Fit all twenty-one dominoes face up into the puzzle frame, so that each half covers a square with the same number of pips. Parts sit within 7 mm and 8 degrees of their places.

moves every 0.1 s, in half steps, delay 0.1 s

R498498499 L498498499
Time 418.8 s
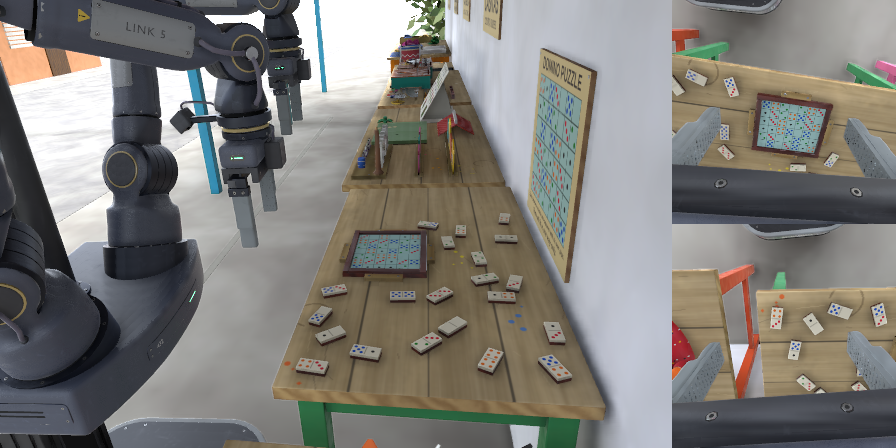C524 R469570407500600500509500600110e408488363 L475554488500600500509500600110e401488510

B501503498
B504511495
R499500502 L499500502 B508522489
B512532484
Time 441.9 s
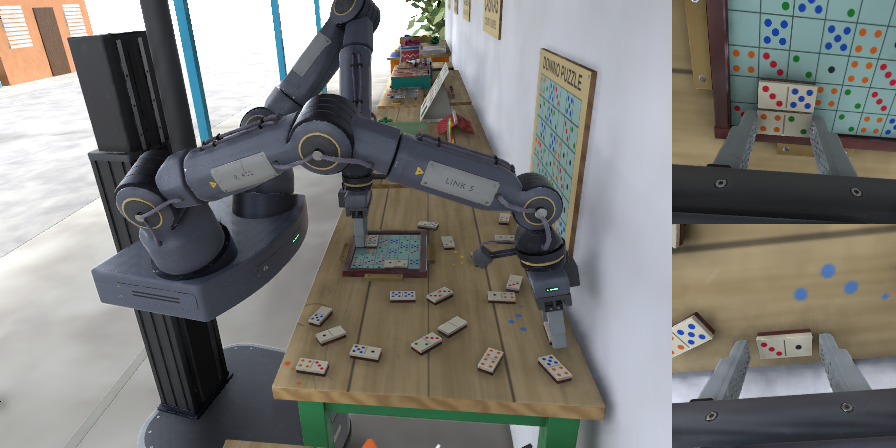C524 R580628412522598496516500599059e494543423 L506626503500600500484500401046e511507552

R499498502498500499460
R497498500498500499490
R497498500500500500490
R497496500500500500490 L500498500
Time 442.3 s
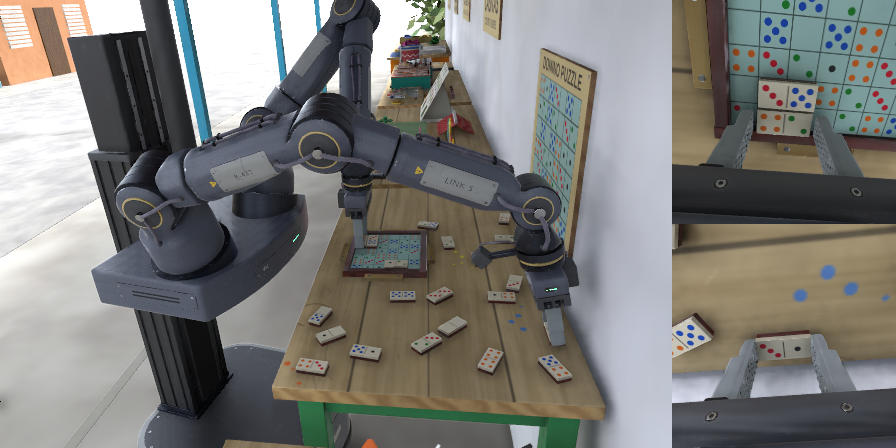C524 R579628412522597496516501599046e494542423 L506626503500600500484500401053e511507552

R499486502 L500490500
R499472502 L500480500
R496462502 L506468499500492500500
R493460505501496498500 L514464498500482500484
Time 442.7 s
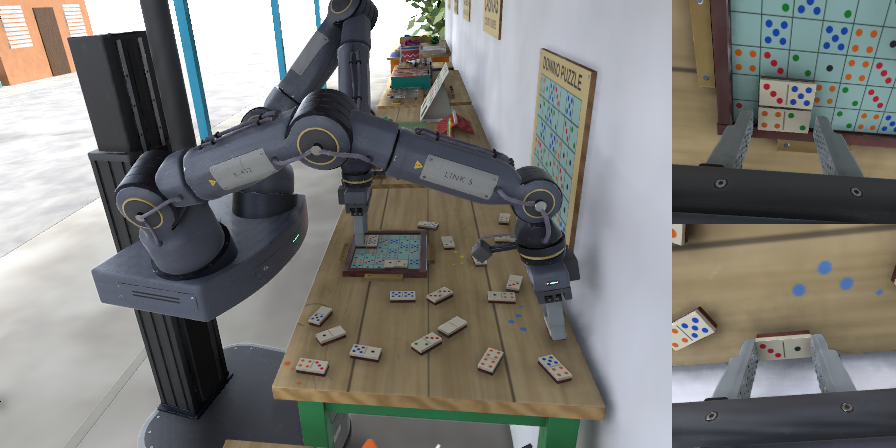C524 R580624412522597496516501599046e493541423 L506623503500600500485500401053e509506553

R488462511500492500500 L531472499499464502500
R485468516502488501500 L545486498500448503500
R480482522502486501500 L559494496500434503500
R475494528500482500500 L566498494500426503500
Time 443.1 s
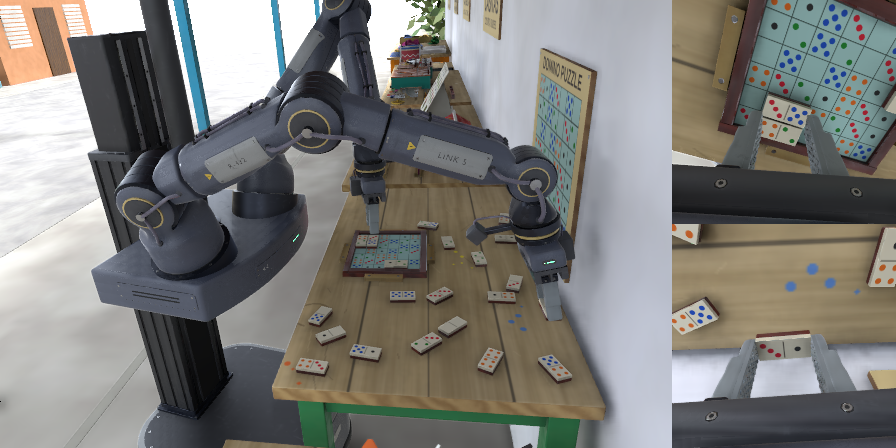C524 R577617415522597498509500600046e491535423 L514619502499600500515500401037e506503556

R468498536500476500500 L569500497499424502500
R463498542500472500500 L569500497500422500500
R461498545500470500500 L568498496500424500500
R456498552500466500500 L569498494499424502500
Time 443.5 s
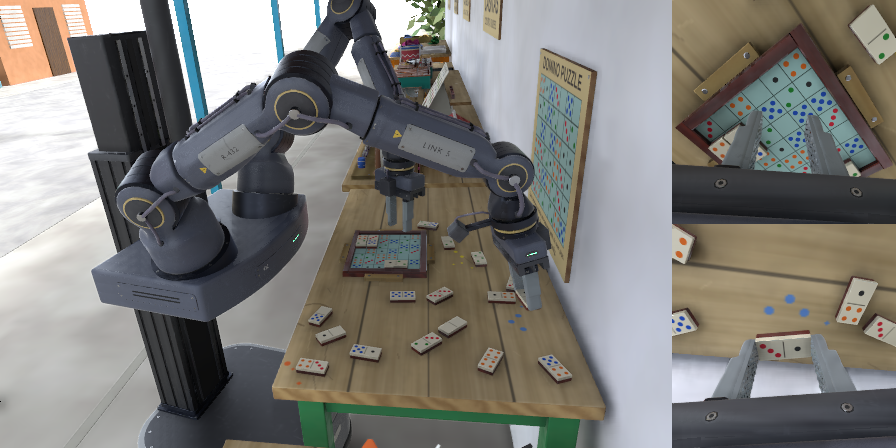C524 R571617423523597502491500600046e487528422 L529619501498600499567500426037e509505555

R448498558500460500500 L571500495497422500500
R444498563500456500500 L569500497498422499500
R440498568502454501500 L568498496498424499500
R434498575502450501500 L571498495497424500500
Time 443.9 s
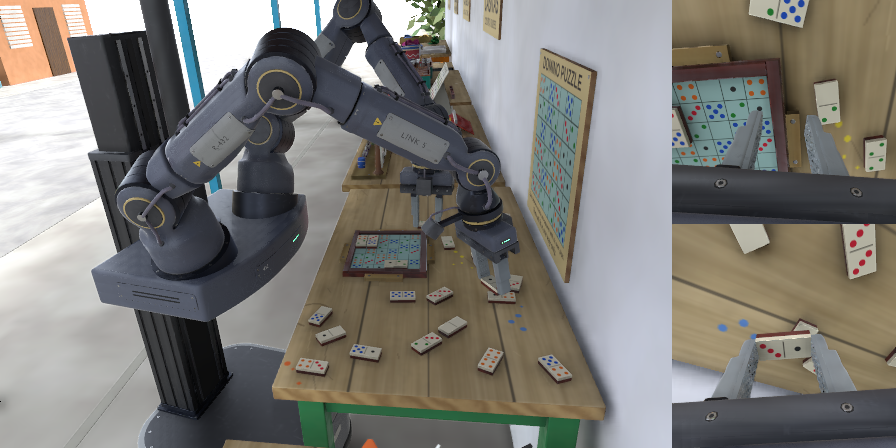C524 R558617438521597509458500591046e480519421 L547619500499600496598500481037e512508550

R428498583500444500500 L571498495497422500500
R424498588500440500500 L571498495498422499500
R422498591502438501500 L568498496498422499500
R420498593502438501500 L569498497498422499500
